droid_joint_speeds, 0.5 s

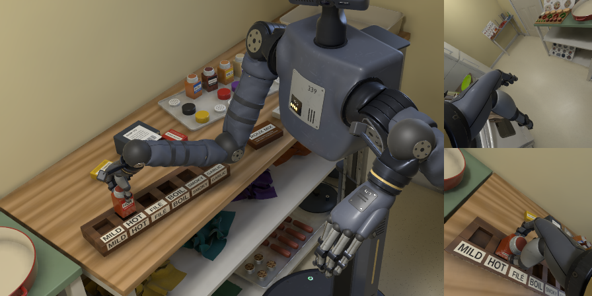R joints 23 1 -4 94 -36 -107 68, 536 -310 121, 0 0 -100, 20 -98 0, 42, tips 15 17 124, 24 74 125, 7 74 125, -10 42 56, -22 42 51. L joints -21 80 65 121 89 -98 22, 374 440 463, 0 0 -100, -100 0 0, 96, tips 15 12 123, 21 -106 124, 4 -106 125, -13 -107 122, -28 -104 102. Torso joints 808. Base. Camera 883 955 1238, -38 -70 -61, -85 52 -6

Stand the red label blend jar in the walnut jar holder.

[-0.01, 0.00, 0.01, -0.03, 0.01, 0.02, 0.00, 0.71, 0.000, 0.000, 0.000, 0.000, 0.000, 0.000, 0.000, 0.000, 0.000, 0.000, 0.000, 0.000, 0.000, 0.000, 0.000, 0.00, 0.00, 0.00, 0.00, 0.00, 0.00, 0.00, 0.00, 0.000, 0.000, 0.000, 0.000, 0.000, 0.000, 0.000, 0.000, 0.000, 0.000, 0.000, 0.000, 0.000, 0.000, 0.000, 0.000, 0.000, 0.000, 0.000]
